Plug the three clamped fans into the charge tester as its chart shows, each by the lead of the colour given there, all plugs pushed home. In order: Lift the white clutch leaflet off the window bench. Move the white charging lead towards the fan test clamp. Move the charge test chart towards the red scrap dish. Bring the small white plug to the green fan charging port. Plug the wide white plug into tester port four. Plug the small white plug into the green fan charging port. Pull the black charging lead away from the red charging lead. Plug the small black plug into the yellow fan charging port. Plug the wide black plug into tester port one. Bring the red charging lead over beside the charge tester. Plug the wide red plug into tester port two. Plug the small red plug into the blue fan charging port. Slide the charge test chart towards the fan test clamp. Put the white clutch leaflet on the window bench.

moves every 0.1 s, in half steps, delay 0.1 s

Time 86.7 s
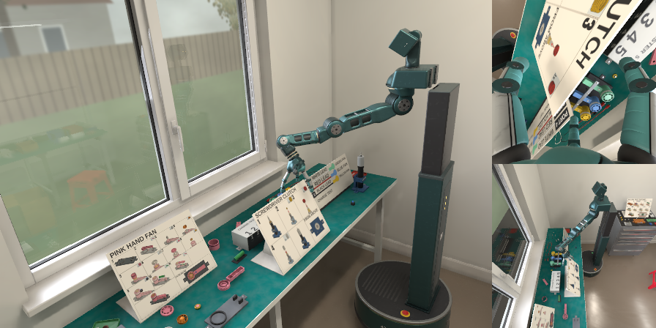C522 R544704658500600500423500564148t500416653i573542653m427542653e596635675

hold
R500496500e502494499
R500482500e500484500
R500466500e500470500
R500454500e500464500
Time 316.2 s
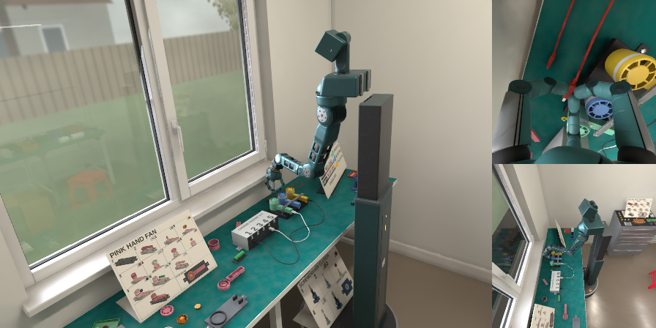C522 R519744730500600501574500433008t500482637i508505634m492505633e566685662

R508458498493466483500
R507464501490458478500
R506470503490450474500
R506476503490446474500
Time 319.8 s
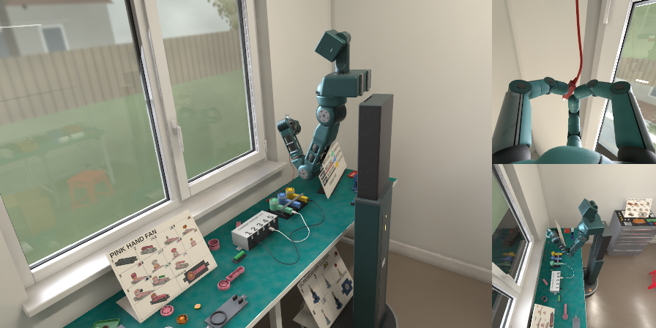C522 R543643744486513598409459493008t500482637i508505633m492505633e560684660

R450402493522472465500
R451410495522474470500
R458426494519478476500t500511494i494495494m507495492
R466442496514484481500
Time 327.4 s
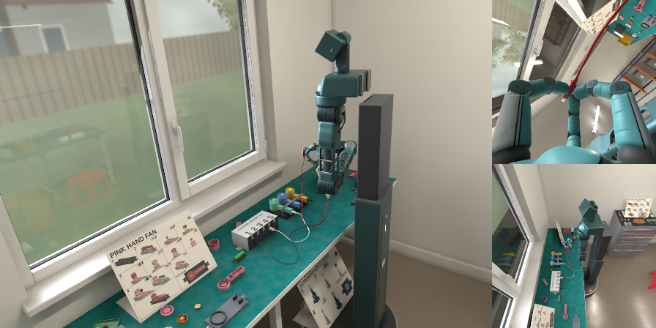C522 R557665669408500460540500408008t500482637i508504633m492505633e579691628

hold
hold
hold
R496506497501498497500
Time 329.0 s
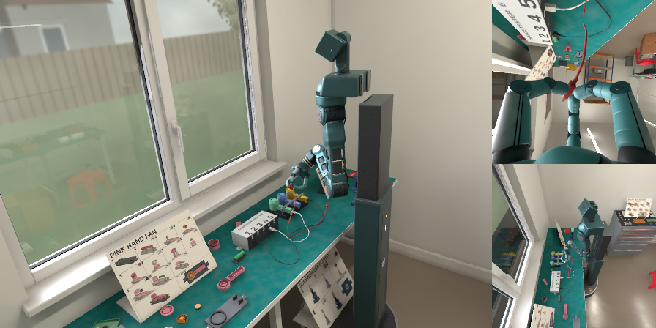C522 R537702650446548431559463428008t500482637i508504633m492505633e586689616

R470568450491498441500
R473566446497500440500
R476566445501500440500
R480564443504502445500
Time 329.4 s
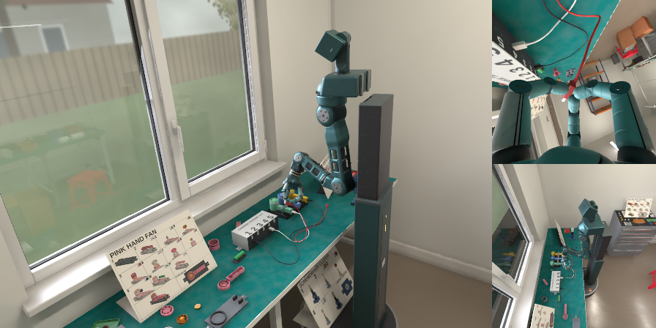C522 R531719637476562425534433434008t500482637i508504633m492505633e594690622

R481566437510502451500
R485566435518502463500
R485564435528504471500
R485562440534506479500
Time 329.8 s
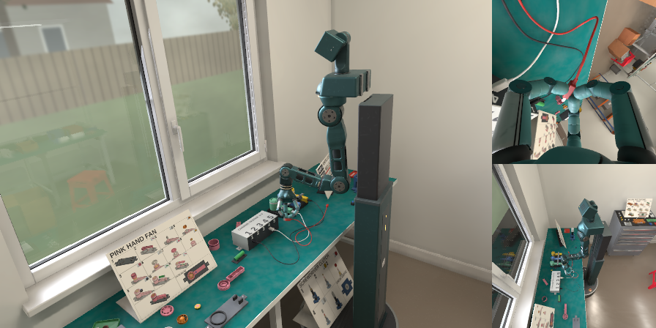C522 R528734624498574432510433427008t500482637i508504633m492505633e593691630

R482560446541510487500
R477556458545518491500
R474550469547526495500
R468546479544532496500
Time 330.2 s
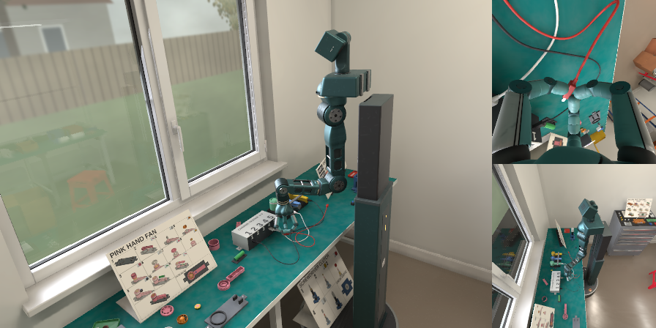C522 R523747614501591459496459409008t500482637i508504633m492505633e588691634

R465544487538538495500
R467540493531540494500
R470534496527538494500
R477530499520530496500
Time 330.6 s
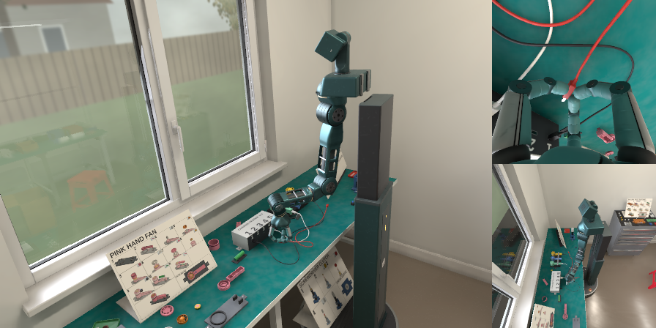C522 R517756613497598483472483406008t500482637i508504633m492505633e575691630

R484526500514522497500
R491520500506512499500
R496514500502506499500
R498508501
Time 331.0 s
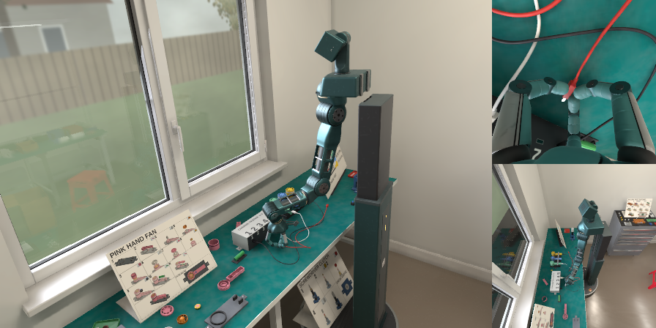C522 R513762613498600495456494411008t500482637i508504633m492505633e566689626

R500504500
hold
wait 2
Rt500506496i497498497m503498497
Rt500499500i499500500m501500500
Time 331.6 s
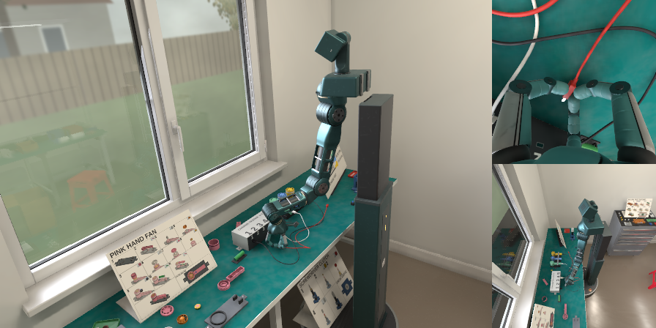C522 R513763613498600495455494411008t500482637i508504633m492505633e565689626

Ri501501500m499500500
Rt500498500i502501500m498501500
Rt500498500i503502500m497502500
Rt500497500i503502500m497502500
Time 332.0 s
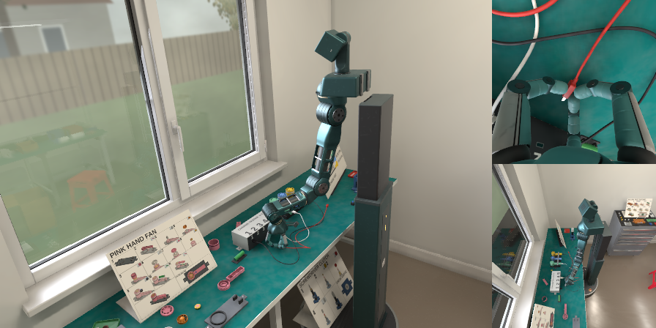C522 R513763613498600495455494411010t500480638i509505633m492505633e565689626

Ri505503501m495503501
Rt500500499i506503502m494503502
Rt500502499i505503502m495503503
Ri504502502m496502502
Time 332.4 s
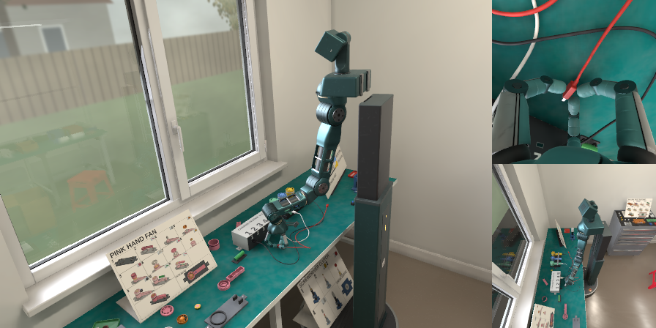C522 R513763613498600495455494411019t500477638i513508634m487508634e565689626

Rm498501502
hold
R500498500501498502500m499501501
R500494500
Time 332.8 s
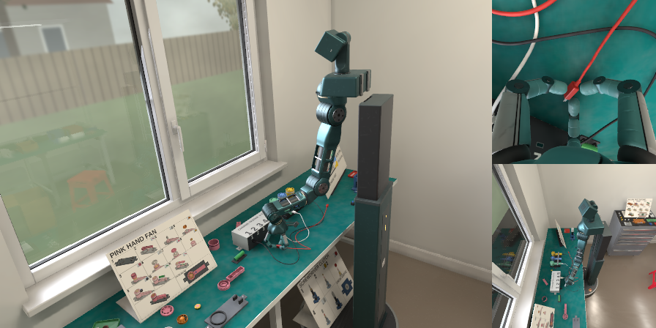C522 R513763613498600495455494411023t500479637i517510636m483510636e565689626

R501486497
R501478497
R502474495498504508500
R502474492491512516500
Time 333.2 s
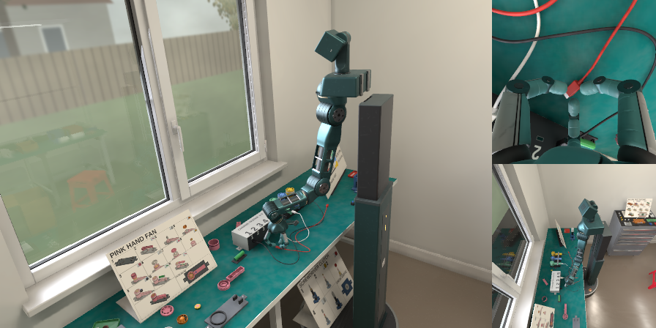C522 R513760612497600495456494410024t500479637i517510636m483510637e566689626

R509478491484524525500
R516488491480536529500
R523494492477546529500
R528492494477554524500
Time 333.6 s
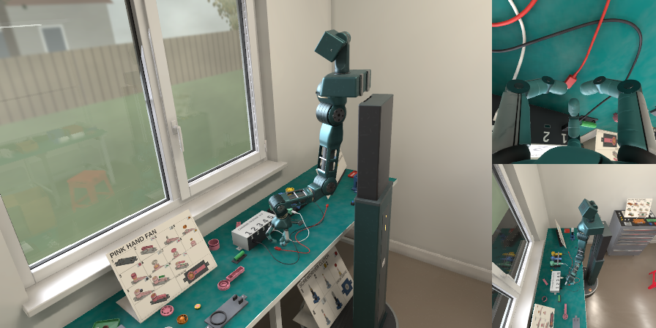C522 R514756610482598488446480418024t500480637i517510636m482510637e577691631

R528492496477560517500
R521494497478562510500
R514496497479564503500
R508500498480568497500
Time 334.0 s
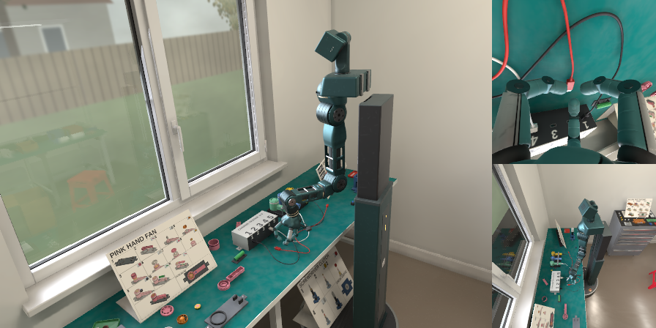C522 R519754609459590486421457456024t500480637i517510636m482510637e589691636

R502502499484568491500
R496506500484568488500
R492506502486570487500
R491504505488570486500
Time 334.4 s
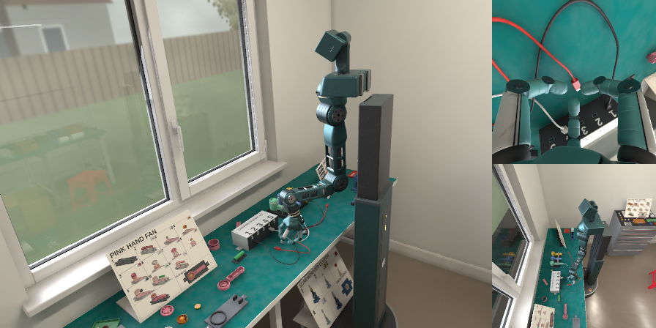C522 R520754609459591495409459506024t500480637i517510636m482510637e589691636

R493502508488568486500
R495498512489568488500
R497496515488566491500
R501494515487564493500
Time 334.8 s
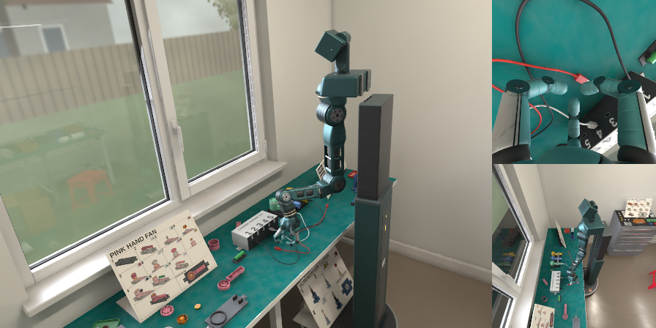C522 R519755611469595507422470555024t500480637i517510636m482510637e586691635

R508490514487566493500
R510486515485568494500
R515486515485564494500
R516484512486558496500
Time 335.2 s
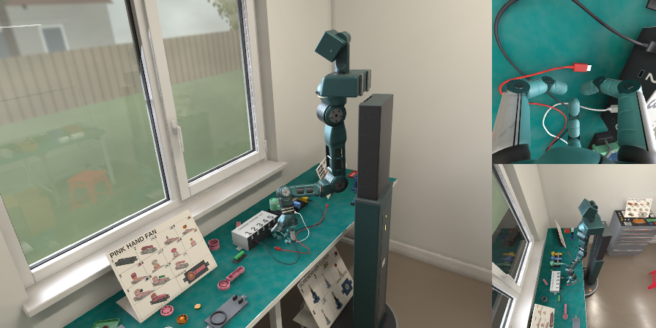C522 R520753614478597510458481589024t500480637i517510636m482510637e590691635

R514486508489548497500
R509490504492532498500
R504494503496518500500
hold
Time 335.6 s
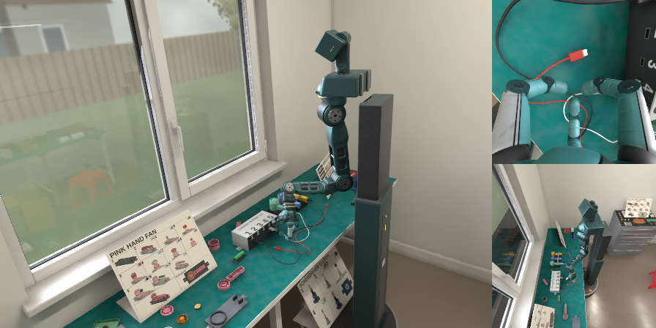C522 R523750616484598508491490599024t500480637i517510636m482510637e596690635

hold
hold
hold
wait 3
R494508494503504505500t500501499m501499499
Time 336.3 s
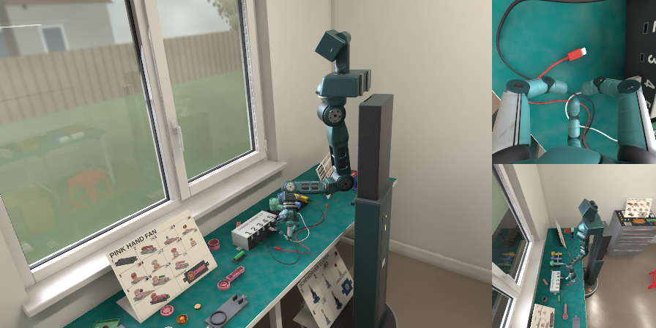C522 R523750616484598508494491599024t500480637i517510636m482510637e597690635

R487518489506508511500t500504498i496498498m505497497
R480528484510514518500t500503500i499499501m502499500
R474536478513518523500t500502499i497498499m503498499
R473538476513518523500t500506497i492495495m508496496
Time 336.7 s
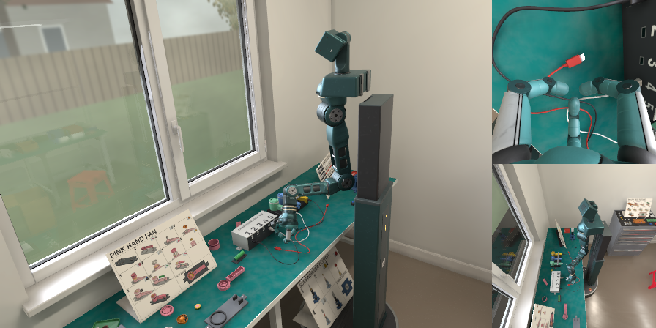C522 R520753614478597514501486599018t500482636i515509635m485508635e598690637

R474536478512516521500t500501500i498499500m501499500
R482532485509510516500t500504498i495497497m505497497
R491528491505504509500t500497502i504502503m496502503
R496522497t500498502
